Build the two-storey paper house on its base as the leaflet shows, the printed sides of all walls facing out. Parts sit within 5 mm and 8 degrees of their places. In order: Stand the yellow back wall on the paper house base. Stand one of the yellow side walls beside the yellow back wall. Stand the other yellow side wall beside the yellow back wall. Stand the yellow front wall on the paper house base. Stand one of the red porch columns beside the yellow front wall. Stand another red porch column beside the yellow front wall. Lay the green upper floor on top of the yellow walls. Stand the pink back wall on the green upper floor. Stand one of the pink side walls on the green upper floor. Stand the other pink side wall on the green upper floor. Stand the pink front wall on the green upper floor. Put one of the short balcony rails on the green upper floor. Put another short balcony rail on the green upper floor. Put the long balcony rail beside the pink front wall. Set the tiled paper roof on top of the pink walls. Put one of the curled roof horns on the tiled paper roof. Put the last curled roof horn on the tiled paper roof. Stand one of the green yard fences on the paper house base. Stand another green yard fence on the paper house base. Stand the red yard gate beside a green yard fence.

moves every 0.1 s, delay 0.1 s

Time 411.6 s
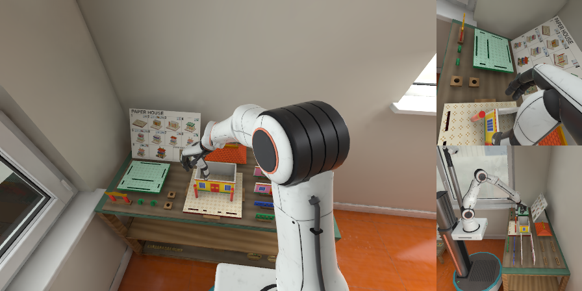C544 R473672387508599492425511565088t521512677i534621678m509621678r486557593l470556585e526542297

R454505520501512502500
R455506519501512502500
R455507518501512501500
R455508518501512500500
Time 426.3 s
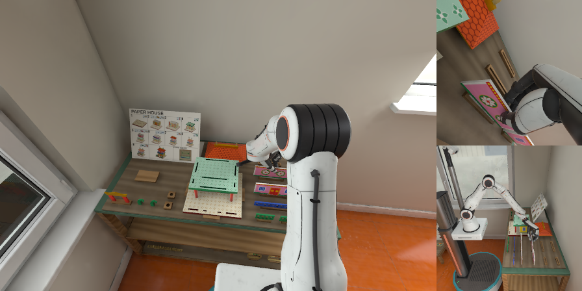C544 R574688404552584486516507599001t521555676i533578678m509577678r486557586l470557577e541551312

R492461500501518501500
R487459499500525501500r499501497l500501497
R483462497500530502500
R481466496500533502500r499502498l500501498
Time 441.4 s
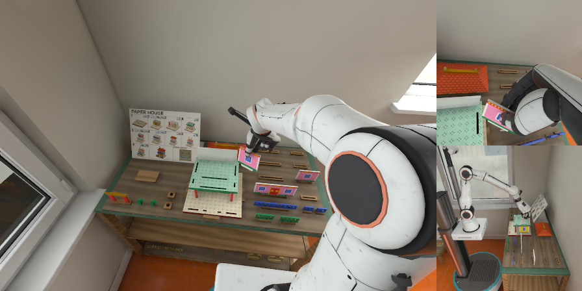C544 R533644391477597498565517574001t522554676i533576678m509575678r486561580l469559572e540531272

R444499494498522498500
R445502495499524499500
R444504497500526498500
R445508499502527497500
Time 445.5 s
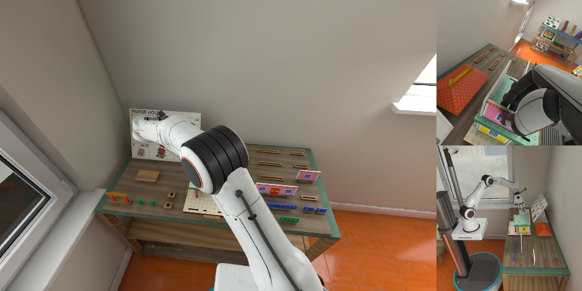C544 R475660398507596526600495492001t522554676i534576678m509575677r486561580l469560572e499560306

R500498499t500502500i500499500m500499500
Rt500499500i500501500m500501500
Rt500499500i500501500m500501500
Rt500498499i500502499m500502499
Rt500498500i500503500m500502500
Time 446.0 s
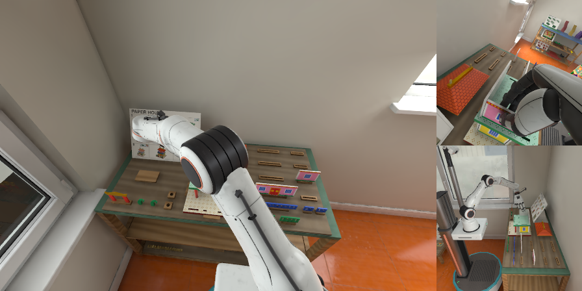C544 R475659398507596526600495492004t522552676i534578678m509577678r486561580l469560572e499560306

Rt500496500i500504500m500504500
Rt500497500i500504500m500506500r500498503l501498503
R501498498t500499500i500503500r500496505l500498504
R501495498t500494500i500508500m500509500r500497509l501497508
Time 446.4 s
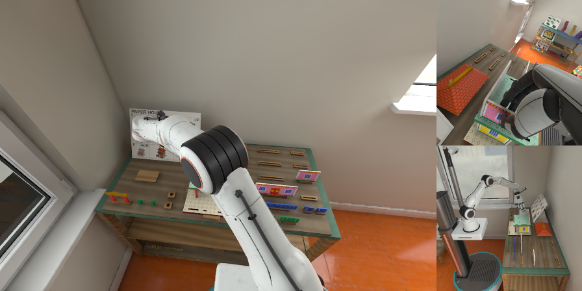C544 R475659398507596527600495492012t522548676i534582678m509581678r486560581l469559573e499560306

R501490499t500492500i500510500m500510500r500500506l501499505
R501482499r500500504l501500504
R504476500500499500500r500500503l500500502
R517475502498492502500r500500503l500500502
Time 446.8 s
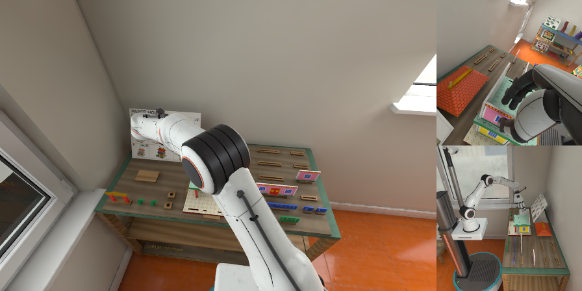C544 R475655398507596527600495492030t521541676i534592678m509592677r486558589l469557580e500559305

R534479505495484505500r500500503l500500502
R547485506493479506500r500500503l501500502
R553489507493476506500
R555493507493475506500l501499501
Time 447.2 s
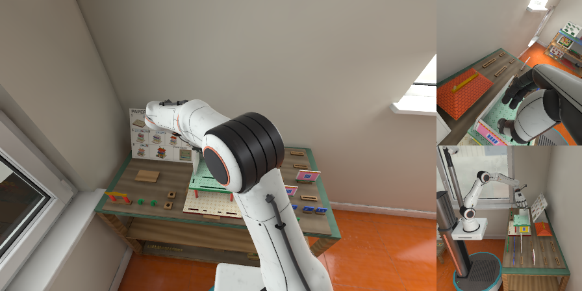C544 R487647400496598521599501514032t521540676i534593678m509593677r486557593l469557583e512547298

R555495506494476505500
R557498506494476504500l500499501
R557500506495477504500
R556502505497478503500
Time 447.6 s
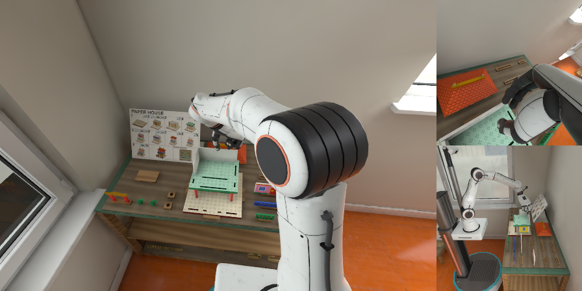C544 R510645402483598506586512549032t521540676i534593678m509593677r486557594l470556584e529537289

R556504503499479503500
R555507501501481503500
R555509500502484503500
R552511499504487503500
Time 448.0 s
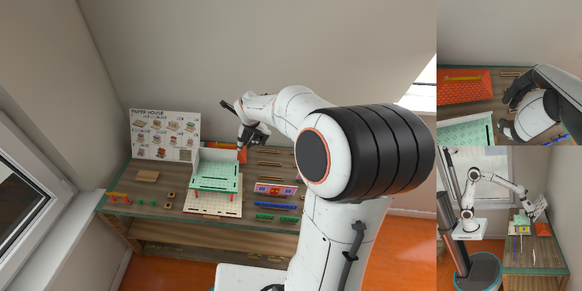C544 R534648404477597495565518574032t521540676i534593678m509593677r486557594l469555585e539535286

R551512499505488502500
R550514497504490502500
R548515497504492502500
R546517497504494501500
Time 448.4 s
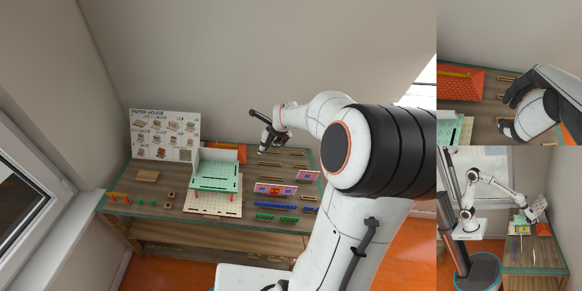C544 R555653403474596495548517586032t521540676i534593678m509593677r486557594l469555585e547535286

R547517497504495500500
R548518497504496499500
R549519497504496499500
R548520496503495498500
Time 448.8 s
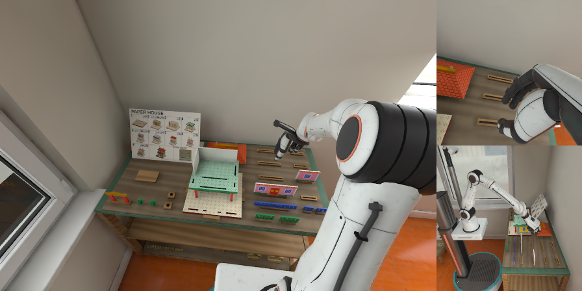C544 R576661403474596498540513591032t521540676i534593678m509593677r486557594l469555585e555538291

R548520496503495498500
R547520496504494498500
R546520496505492499500
R546520494505490500500
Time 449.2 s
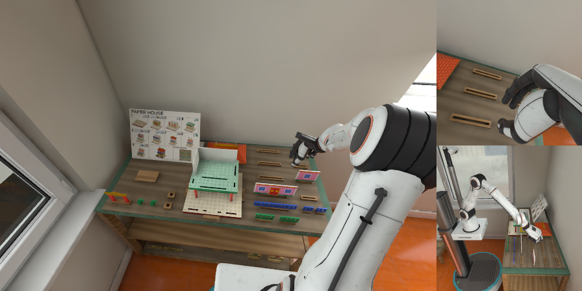C544 R597670401476597500532508594032t521540676i534593678m509593677r486557594l469555585e566544297

R545519494505488500500
R537516495505489501500
R525511496504492502500
R512505497503495501500
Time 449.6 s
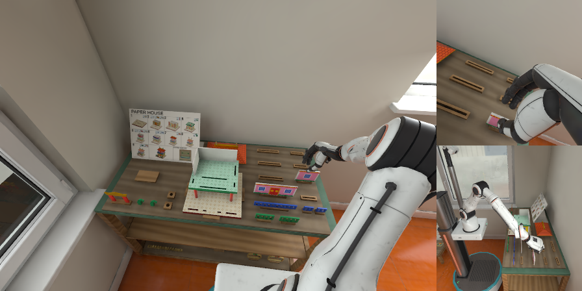C544 R616679399475597502515502599032t521540676i534593678m509593677r486557594l469555585e580554301

hold
hold
hold
hold
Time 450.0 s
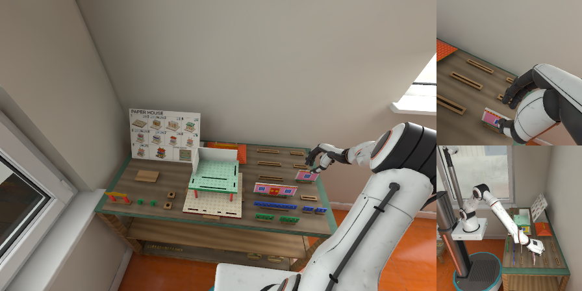C544 R619680399474596503511500599032t521540676i534593678m509593677r486557594l469555585e584556302

hold
R498499500
hold
hold
hold
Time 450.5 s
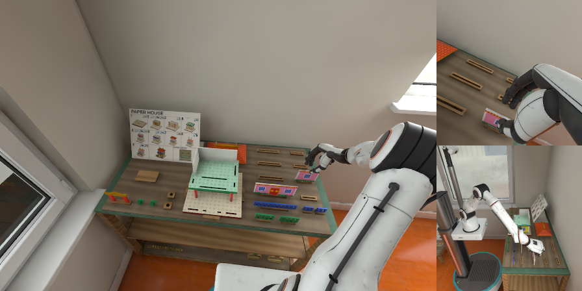C544 R619681399474596503511500599032t521540676i534593678m509593677r486557594l469555585e584556302

R500503497500500499500t500503500i500496500m499496500
R501508495
R501515496500501499500t500503500i500496500m500496500
R501518498t500503500i500496500m500496500
R499517499i500496500m500496500
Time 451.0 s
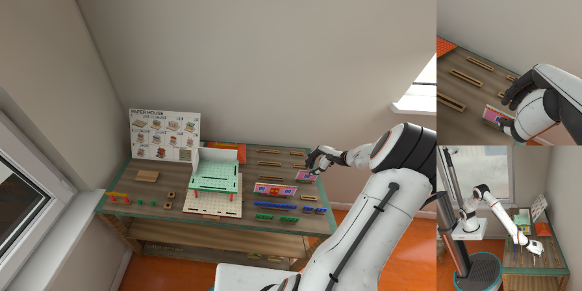C544 R620684398475597503511500599025t522543676i534589678m509589678r486557594l469555585e584557303

R500510499t500503500i500496500m500496500
R500504499t500503500i500496500m500496500
Ri500496500m500496500
Rt499503500i500496500m500496500
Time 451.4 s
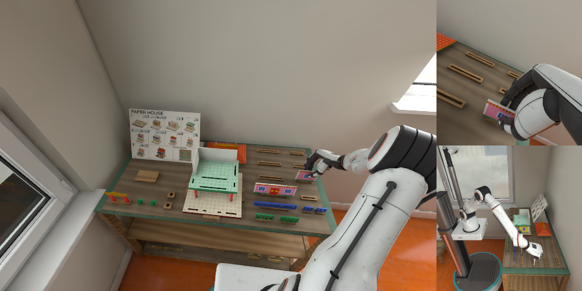C544 R620690398475597503512500599016t522546676i534584678m509584678r486557594l469555585e586560304

Rt499503500i500496500m500496500
Rt500503500i500496500m500496500
Rt500503500i500495500m500496500
Rt500503500i500495500m500495500
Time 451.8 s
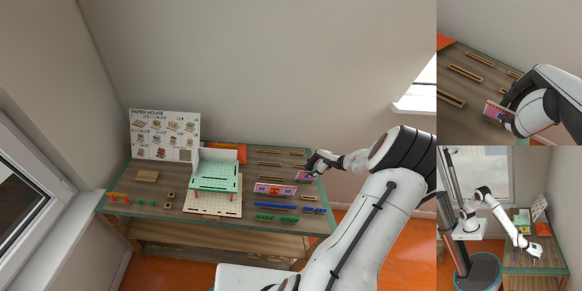C544 R620690398475597503512500599007t521550676i534579678m509578678r486557594l469555585e586560304

Rt500503500i500496500
Rt500503499i499499499m500499499r500500499l501500499
R499499499t501511496i498497498m500497497r500500496l501501497
Rt502517494i498494497m499494496l501501496
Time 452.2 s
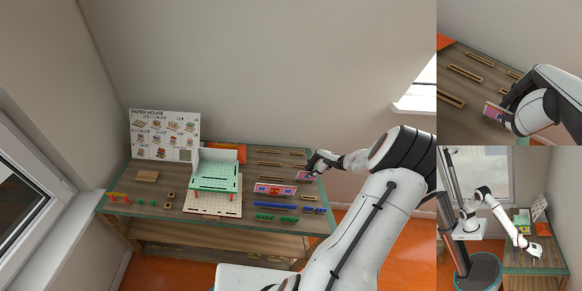C544 R620690398475597503512500599003t521551677i534575678m509575678r486557594l470555585e586560305

Rt502517494i498492497m499492496r500500496l501501496
R499498499t502516495r500500496l501501496
R499491499t502515495r500500496
R497483499500499500500r500501496l500501497
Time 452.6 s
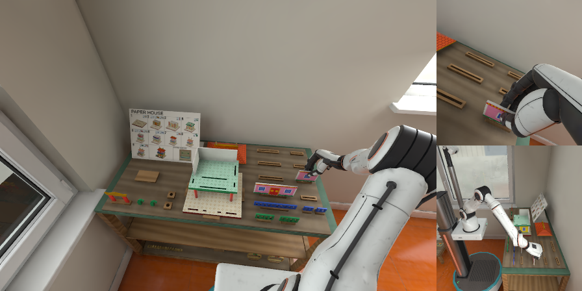C544 R620690398475597503512500599001t521553675i533575678m509576677r486557588l470557579e586560304

R485475499500493500500r500501496l500501497
R471471498500486500500
R458471497499480500500r499501496l500501497
R450474496499476501500
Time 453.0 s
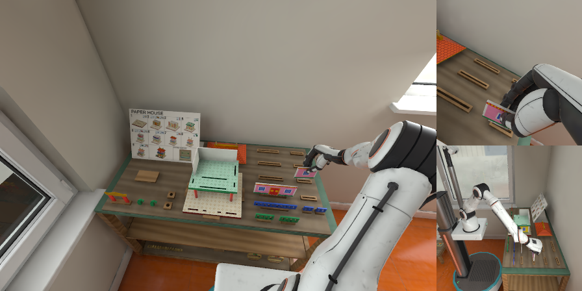C544 R613680398475597501501499600001t521553675i533576678m509576677r486558584l470558575e582555302

R445476496499474501500
R446478496499474501500r500502498l500501499
R444479495499474502500
R443479495499474502500
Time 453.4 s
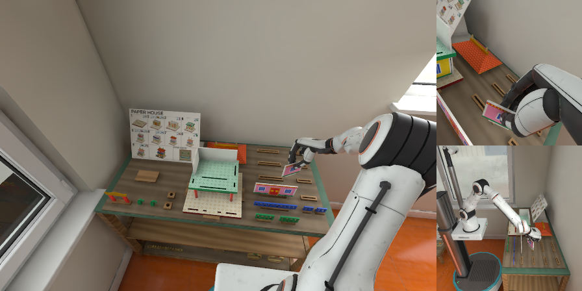C544 R591670396478597492465500594001t521553675i533576678m509576677r486559581l469559573e574550301

R443480495499474501500
R444480495499475501500
R444480493499475502500
R445479493498475502500
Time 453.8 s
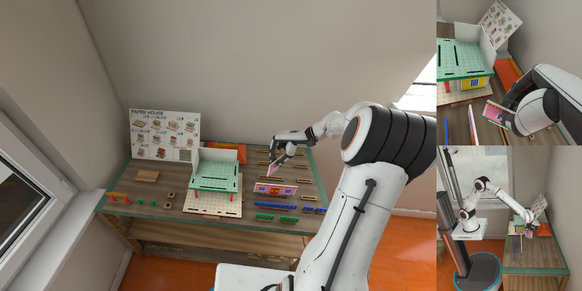C544 R566661393483597483432501573001t521553675i533576678m509576677r486560580l469560573e565548303

R445480493498474502500
R442482493498474502500
R443488495498475501500
R443492497499475501500
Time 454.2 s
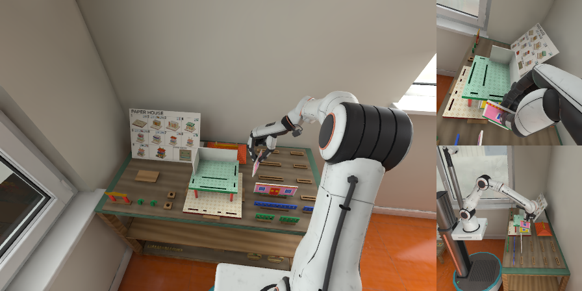C544 R543653390491597477409501542001t521553675i533576678m509576677r486560580l469560573e556547306

R454500499499480502500
R468504500500487502500
R484504500500493502500
R495500499
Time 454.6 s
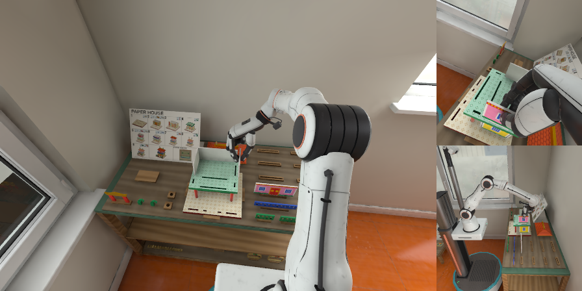C544 R523652390498597475401501513001t521553675i533576678m509576677r486560580l469560573e548551312

hold
hold
hold
hold
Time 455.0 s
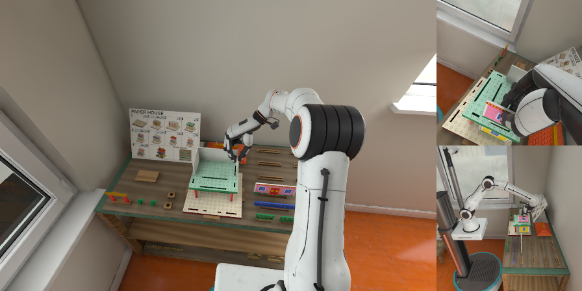C544 R522653390497597475401500511001t521553675i533576678m509576677r486560580l469560573e548552313

R501500499
hold
hold
Rt501515495r499501499
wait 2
R501500500
R501502502500500501500
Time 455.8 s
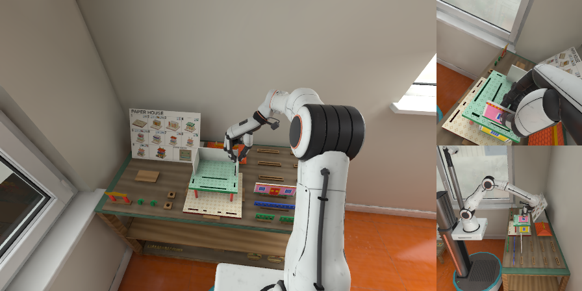C544 R522653390497597474401500511001t521553675i533576678m509576677r485561579l469560573e548552313

R500503503
R500503503500501501500
R500503503
R501504503500500501500
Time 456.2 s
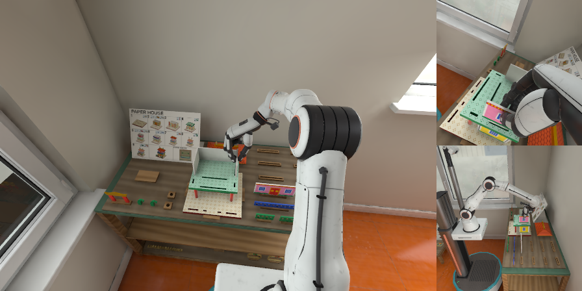C544 R522654392496597474401499511001t521553675i533576678m509576677r485561579l469560572e548554315

R501504501
R501504499
R500504499501500500500
R500505499
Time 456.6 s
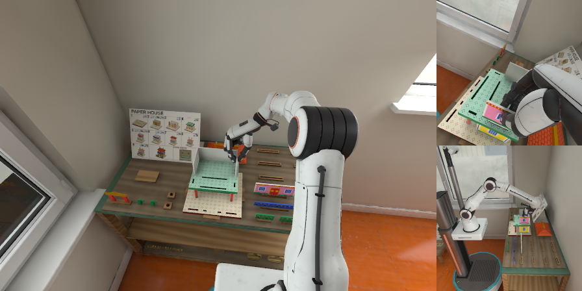C544 R522656393495596474401498511001t521553675i533576678m509576677r485561579l469560572e549555316

R500504499
R501504499
R501504499
R501503499
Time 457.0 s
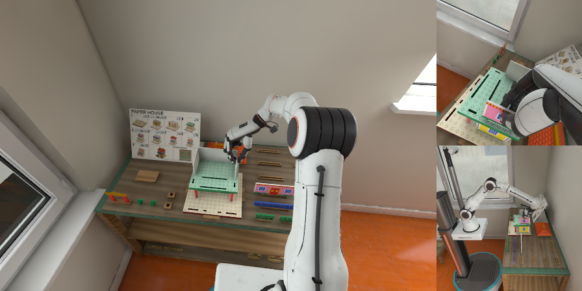C544 R522659393495597475401498511001t521553675i533576678m509576677r485561579l469560572e549556317

hold
hold
Rt500513496m500493497
R501498498t500506499i499497499m500497499
Rt500499500i500501500m499500500
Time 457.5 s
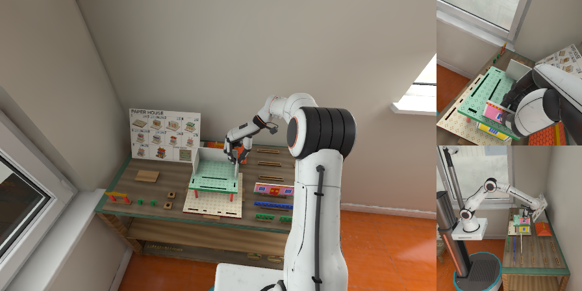C544 R522660393495597475401498511001t521553675i533576678m509576677r485561579l469560572e549556317

Rm500501500
Rt500499500i500502500m500502500
Rt500498500i500502500m500502500
Rt500497500i500503500m500503500
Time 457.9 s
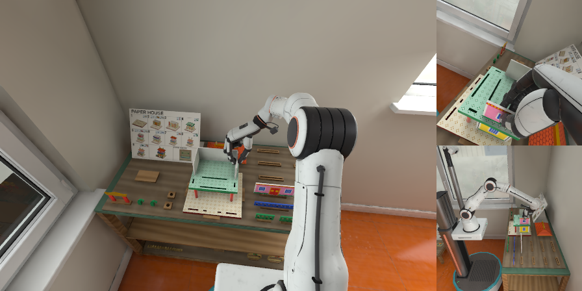C544 R522659393495597475401498511005t521551676i533578678m509578678r485561579l469560572e549556317

Ri500503500m500503500r500499501l500499501
Rt500501500i500503500m500503500r500498506l501497504
R500497499t501496500i500508500m500508500r500498505l502496506
R500493499t501491500i500512500m500512500r500498509l501499505
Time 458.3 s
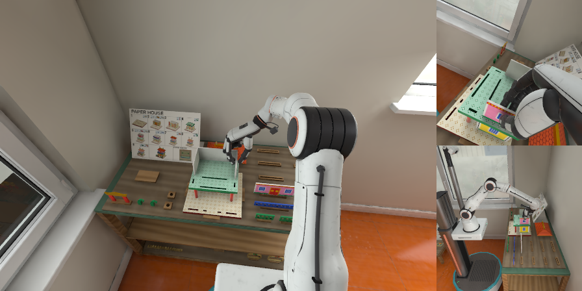C544 R522659393495597475401498511011t521549676i533582678m509582678r485559583l469557575e549556317

R501485499l500499504
R501477499r500499506
R500475500501507498500l500500502
R499479499504516495500t500500501r500500503l501500502
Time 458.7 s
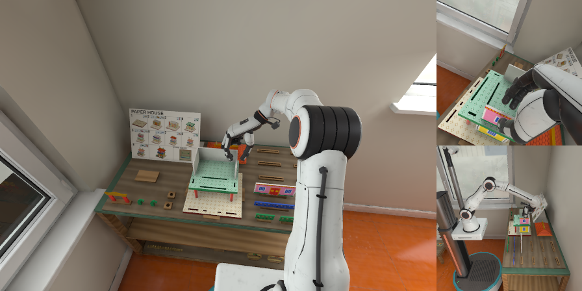C544 R522652393495597475401498513031t522540676i533593678m509593678r486557591l469556581e549554315

R500484498506523493500t500500501l501500502
R500488498506527491500l501500502
R502492498506529490500l501500502
R503494497506529490500
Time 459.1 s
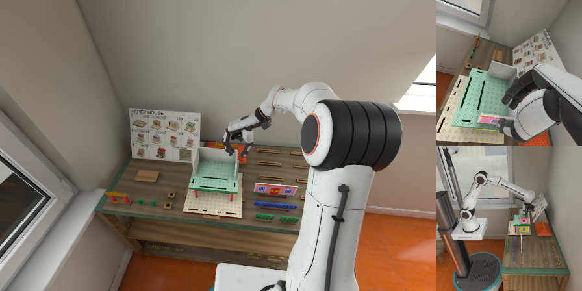C544 R522646393499598483413508548031t522540677i533593678m509593678r486557594l470556583e546542300

R506496496506527490500
R509499496506526490500
R512502494506525490500
R515504492506523490500
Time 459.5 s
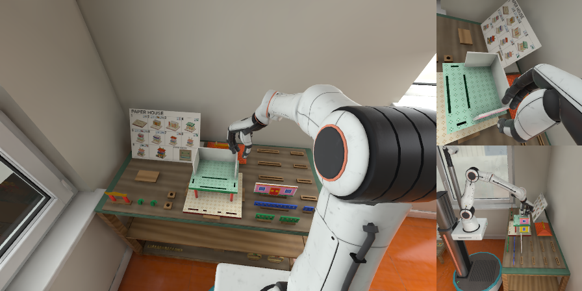C544 R526646392507599488442514580031t522540677i533593678m509593678r486557594l470556584e543535284

R519506491506520490500
R522509490506517491500
R523511490506514491500
R524513490506512491500
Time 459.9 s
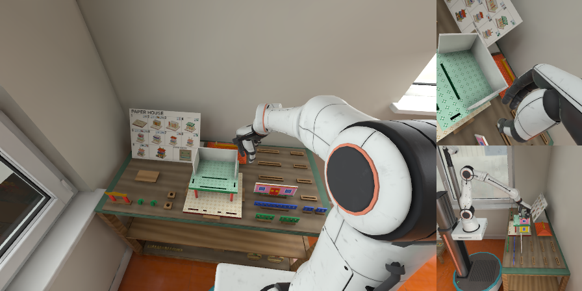C544 R535649389517598492470513594031t522540677i533593678m509593678r486557594l470556584e542532274

R525516490505510491500
R525517491504508492500
R525518491503507492500
R526520492503507492500
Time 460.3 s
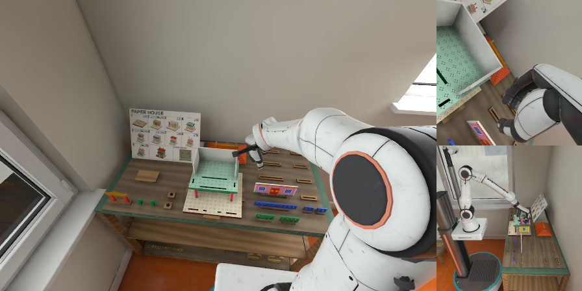C544 R546656385526596495486509599031t522540677i533593678m509593678r486557594l470556584e542531271

R526521493502506492500
R526522493501506493500
R526524492502506493500
R525524492503506494500
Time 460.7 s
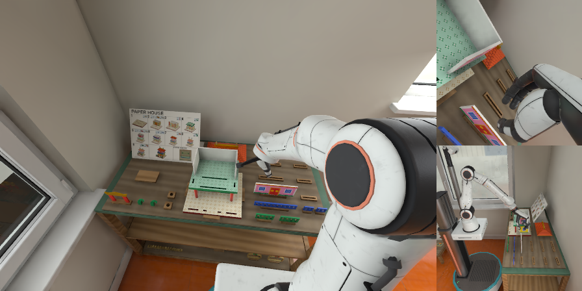C544 R558666382535594495497507600031t522540677i533593678m509593678r486557594l470556584e542532276

R524526492503507495500
R523525492503507496500
R520523493504506496500
R515519494504505497500
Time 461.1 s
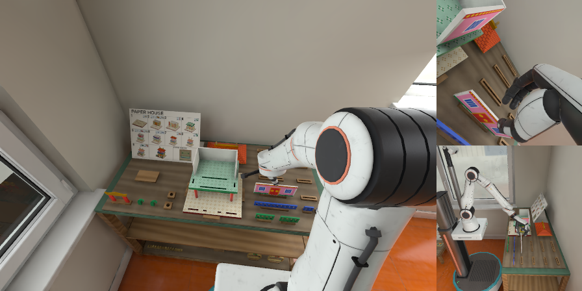C544 R568677379540592494507503600031t522540677i533593678m509593678r486557594l470556584e543534283

R507510496
hold
hold
R501500499
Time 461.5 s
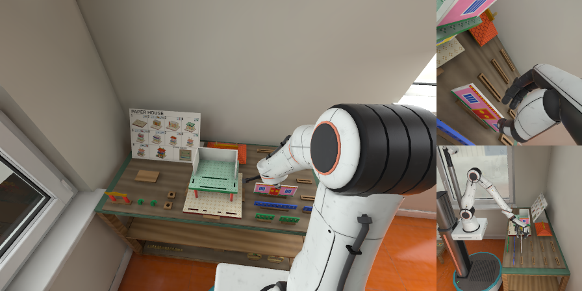C544 R571680378541591496511500599031t522540677i533593678m509593678r486557594l470556584e543536287

hold
R501502499t500505500i500497500m500496500
R501507498500501499500i500496500
R502512498t500505500i500496500m500496500
R501517499t500505500i500496500m500495500
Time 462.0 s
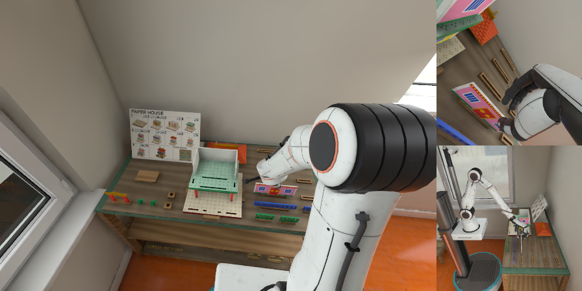C544 R571682378542591495511500599025t522544677i533590678m509590678r486557594l470556584e543536289

R501519499t500505500i500496500
R500514500t500505500i500496500m500495500
R500508500t500505500i500496500m500495500
Rt499505500i500496500m500495500
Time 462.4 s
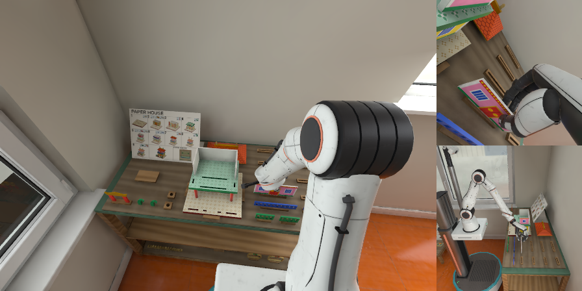C544 R572690378542590495512500599014t522550677i533585678m509584678r486557594l470556584e544540296

R500500499t499505500i500496500m500495500
Rt500505500i500495500m500495500
Rt500501500i500495500m501500500
Rt500500499i500495500
